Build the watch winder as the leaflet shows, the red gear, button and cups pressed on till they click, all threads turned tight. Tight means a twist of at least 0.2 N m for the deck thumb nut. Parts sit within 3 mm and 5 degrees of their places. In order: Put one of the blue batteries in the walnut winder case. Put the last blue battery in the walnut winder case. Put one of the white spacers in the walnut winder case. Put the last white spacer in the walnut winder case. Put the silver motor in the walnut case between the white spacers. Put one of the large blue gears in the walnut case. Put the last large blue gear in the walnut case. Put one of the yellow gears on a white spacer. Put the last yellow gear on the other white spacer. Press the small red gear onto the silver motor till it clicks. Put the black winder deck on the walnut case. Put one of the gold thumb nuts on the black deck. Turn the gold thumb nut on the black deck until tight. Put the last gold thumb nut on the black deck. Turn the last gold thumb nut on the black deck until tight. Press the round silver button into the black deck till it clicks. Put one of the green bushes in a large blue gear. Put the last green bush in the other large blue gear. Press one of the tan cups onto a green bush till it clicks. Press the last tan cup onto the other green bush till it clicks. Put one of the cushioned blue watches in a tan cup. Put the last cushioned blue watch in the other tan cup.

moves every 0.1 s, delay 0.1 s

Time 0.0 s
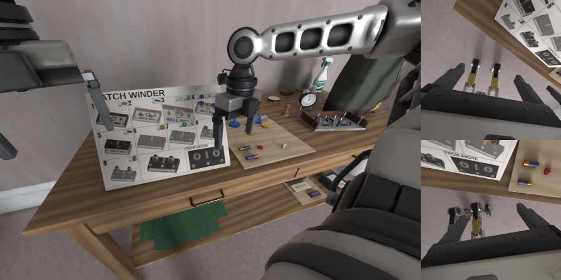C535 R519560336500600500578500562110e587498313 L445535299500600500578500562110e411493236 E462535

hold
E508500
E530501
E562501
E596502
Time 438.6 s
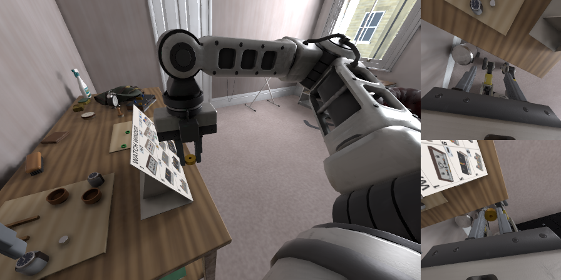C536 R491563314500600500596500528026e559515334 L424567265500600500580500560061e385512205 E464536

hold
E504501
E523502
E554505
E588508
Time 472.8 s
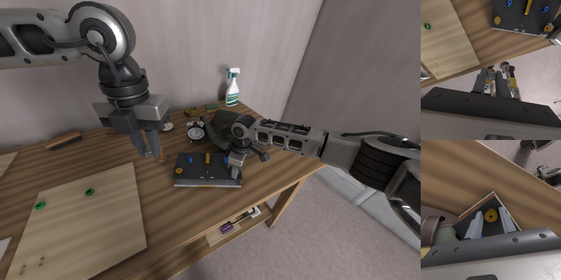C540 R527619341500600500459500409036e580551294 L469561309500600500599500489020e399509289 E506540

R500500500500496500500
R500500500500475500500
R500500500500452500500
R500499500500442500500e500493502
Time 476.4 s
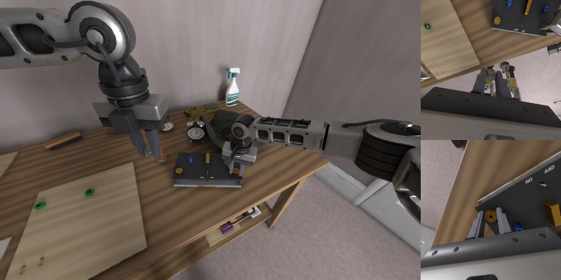C540 R527619341500600500409500543026e580545296 L469560309500600500599500489020e399509289 E506540

R500499500500561500500e500501500
R500499500500561500500
R500499500500560500500
R500499500500560500500e500500500
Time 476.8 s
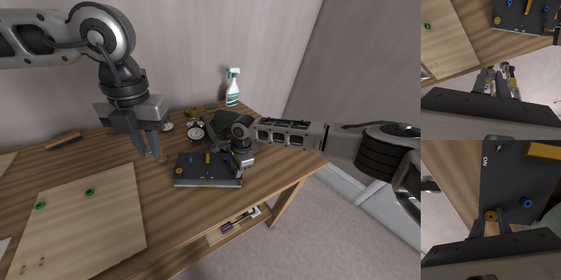C540 R527619341500600500477500597026e580546296 L469561309500600500599500489020e399509289 E506540

R500499500500561500500
R500499500500561500500
R500499500500561500500e500501500
R500499499500561500500
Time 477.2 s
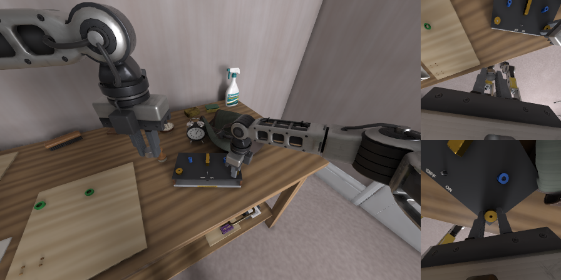C540 R527620341500600500562500579026e580547295 L469561309500600500599500489020e399509289 E506540

R500499499500561500500
R500499499500560500500e500501500
R500499499500560500500
R500499499500561500500
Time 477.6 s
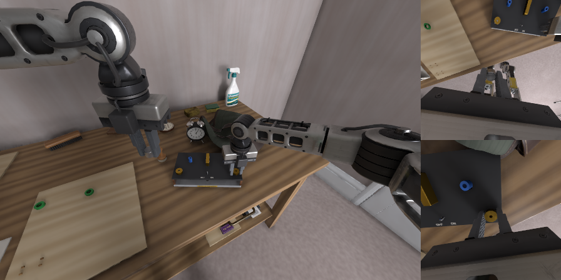C540 R527619341500600500600500501026e580548295 L469560309500600500599500489020e399509289 E506540

R500499499500561500500e501502499
R500499499500561501500
R500499499500560500500
R500499499500560500500e500502500
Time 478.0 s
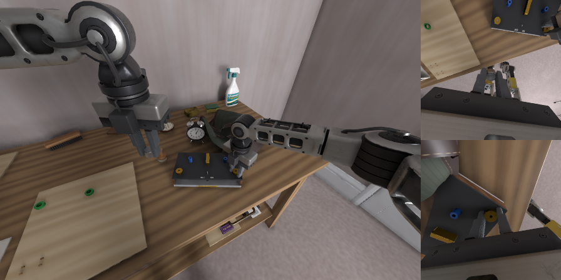C540 R527619341500600500563500422026e580549295 L469560309500600500599500489020e399509289 E506540

R499499499500561500500
R499499500500560500500
R499499500500555501500e501502499
R500499500500534500500
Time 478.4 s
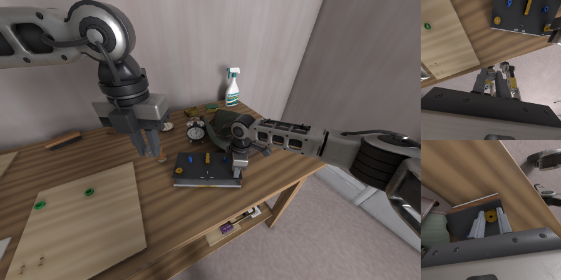C540 R527619341500600500480500402026e580551295 L469560309500600500599500489020e399509289 E506540

R500499500500512500500
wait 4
R499498500
hold
hold
R500498500500500500510
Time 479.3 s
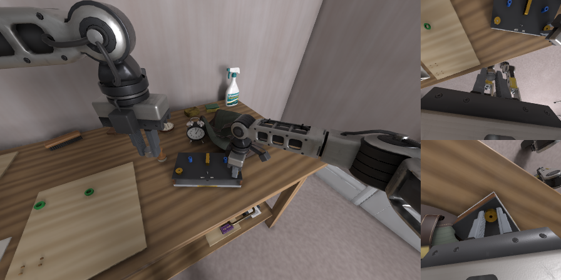C540 R527619341500600500461500408026e580551294 L469560309500600500599500489020e399509289 E506540

R500498500500500500508
hold
hold
R500501500500487500500
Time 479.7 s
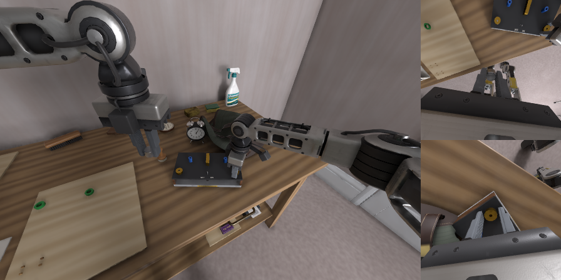C540 R527619341500600500461500408034e580550295 L469560309500600500599500489020e399509289 E506540

R500500500500463500500
R500500500500446500500
R500500500500440500500e500495501
R500500500500440500500
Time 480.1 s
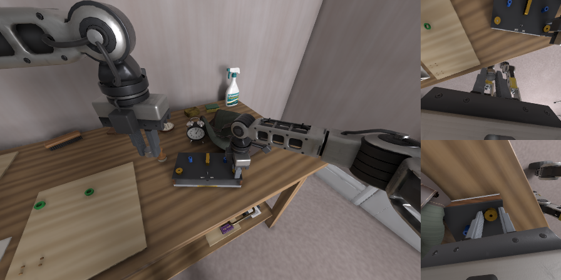C540 R527619341500600500518500402034e580550295 L469560309500600500599500489020e399509289 E506540

R500500500500440500500
R500500500500439500500e500496501
R500500500500439500500
R500500500500439500500
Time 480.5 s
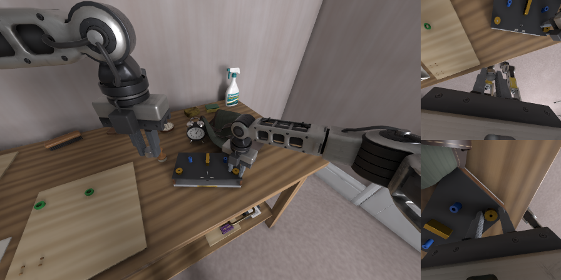C540 R527619341500600500588500452034e580549295 L469560309500600500599500489020e399509289 E506540

R500500500500439500500e498496502
R500500500500440500500
R500500500500440500500
R500501499500439500500
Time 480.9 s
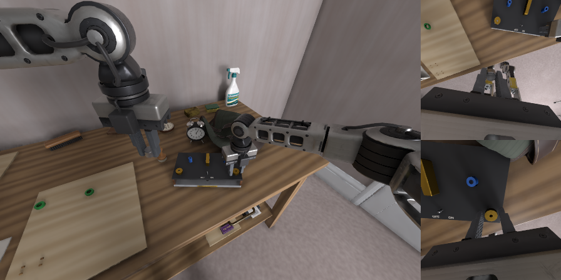C540 R527619341500600500592500539034e580547295 L469560309500600500599500489020e399509289 E506540

R501500500500439500500e500496501
R500500500500440500500
R500499501500440500500
R500500500500439500500e499497501
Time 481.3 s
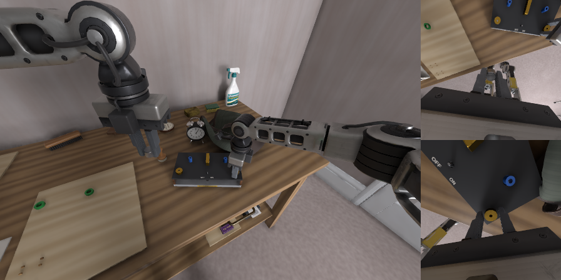C540 R527619341500600500527500596034e580546296 L469560309500600500599500489020e399509289 E506540

R500500500500439500500
R500500500501439500500
R500500500501439500500
R500500500500440500500e499496501
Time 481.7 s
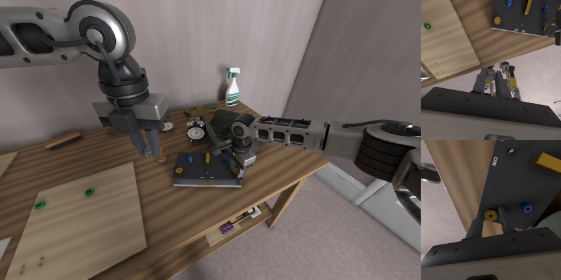C540 R527619341500600500441500581034e580546296 L469560309500600500599500489020e399509289 E506540

R500500500500440500500
R500500500500439500500
R500500500500439500500
R500500500500453500500e500497500
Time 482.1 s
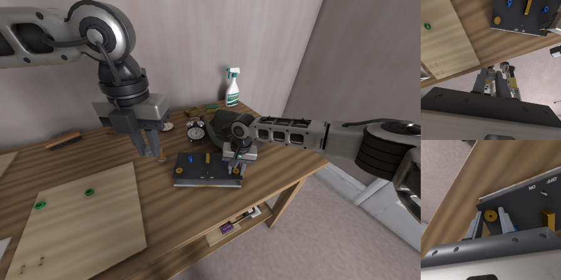C540 R527619341500600500400500505034e580545296 L469560309500600500599500489020e399509289 E506540

R500501500500477500500
R500501500500494500466
hold
hold
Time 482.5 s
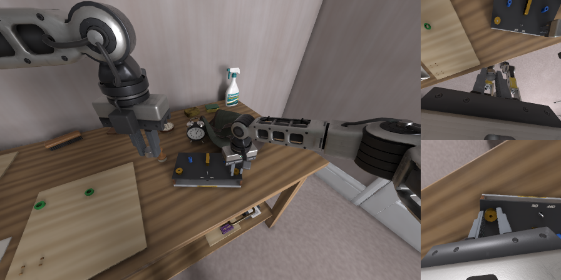C540 R527619341500600500404500473026e580544296 L469560309500600500599500489020e399509289 E506540

hold
R500500500500513500500
R500500500500537500500
R500500500500554500500
R500500500500560500500e500500500
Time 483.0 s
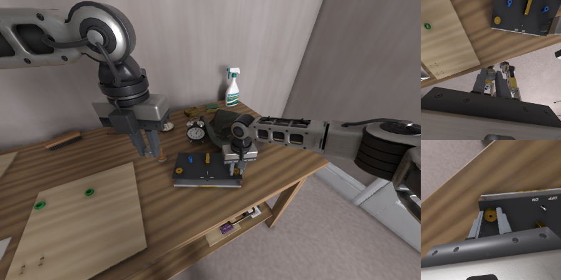C540 R527619341500600500400500498025e580545296 L469560309500600500599500489020e399509289 E506540

R500500500500561500500
R500500500500561500500
R500500500500561500500e500500500
R500500500500561500500
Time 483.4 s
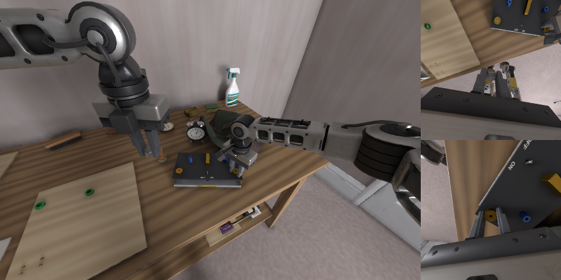C540 R527619341500600500436500576025e580546296 L469561309500600500599500489020e399509289 E506540

R500500500500560500500
R500500500500560500500
R500499500500561500500e499500501
R500499500500561500500
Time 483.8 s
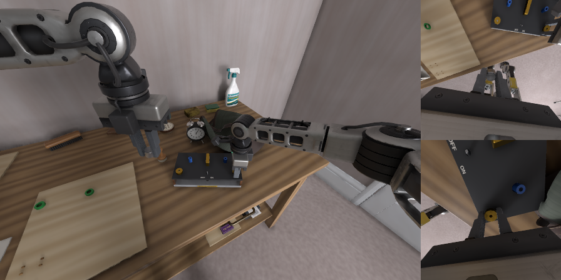C540 R527619341500600500519500598025e580547295 L469561309500600500599500489020e399509289 E506540

R500499500500561500500
R500499500500561500500e501502499
R500499500500561500500
R500499500500560500500e500501500
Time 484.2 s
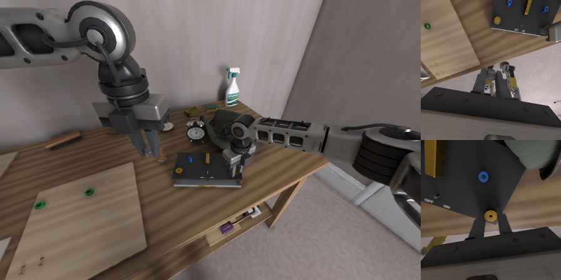C540 R527619341500600500589500546025e580547295 L469560309500600500599500489020e399509289 E506540

R500499500500560500500
R500499500500561500500
R500499500500561500500e501500499
R500499500500561500500
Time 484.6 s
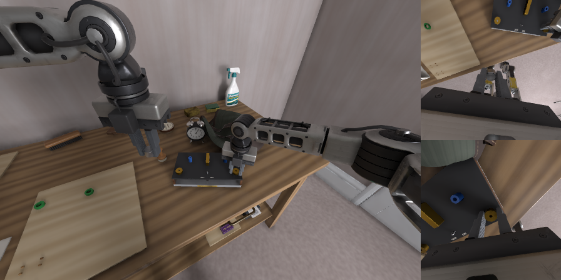C540 R527619341500600500591500459025e580549295 L469560309500600500599500489020e399509289 E506540

R500499500500561500500
R500499500500561500500
R500499500500561500500e501502499
R500499500500560500500
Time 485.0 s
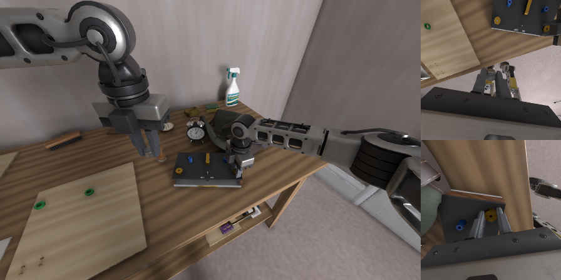C540 R527619341500600500525500403025e580550295 L469560309500600500599500489020e399509289 E506540

R500499500500547500500
R500499500500524500500
hold
hold
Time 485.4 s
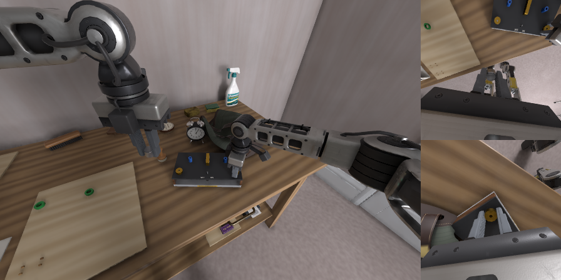C540 R527619341500600500461500408025e580551294 L469560309500600500599500489020e399509289 E506540

R500499500500500500510
R500499500500500500508
hold
hold
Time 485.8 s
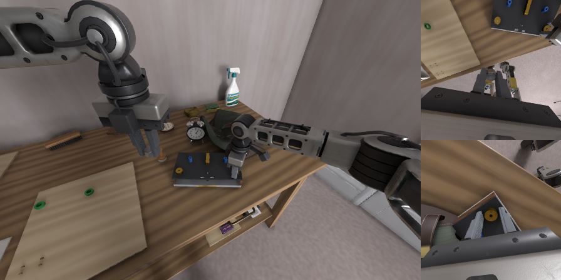C540 R527619341500600500460500408035e580551294 L469560309500600500599500489020e399509289 E506540

R500501500500495500500
R500500500500475500500e500496501
R500500500500453500500
R500500500500442500500
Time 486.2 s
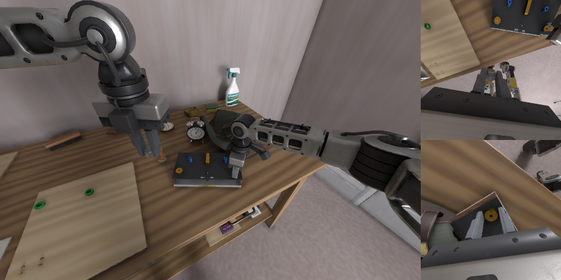C540 R527619341500600500475500403033e580551295 L469560309500600500599500489020e399509289 E506540

R500500500500439500500e500495501
R500500500500439500500
R500500500500439500500
R500500499500440500500e500497501
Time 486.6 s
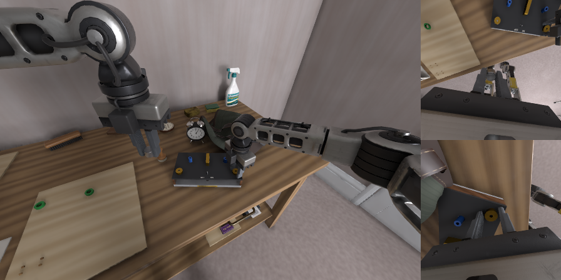C540 R527619341500600500559500419033e580549295 L469560309500600500599500489020e399509289 E506540

R500500500500440500500
R500500500500439500500
R500500500500439500500e500495501
R500500500500439500500
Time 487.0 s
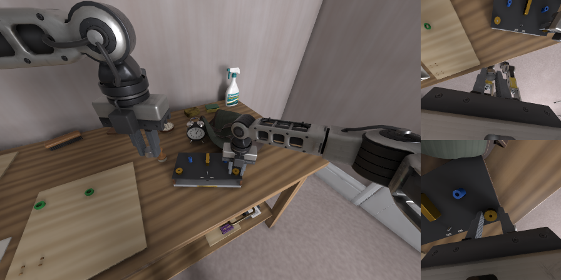C540 R527619341500600500600500495033e580548295 L469560309500600500599500489020e399509289 E506540

R500499500500440500500
R500500500500440500500
R500500500500439500500e499496501
R500500500500439500500
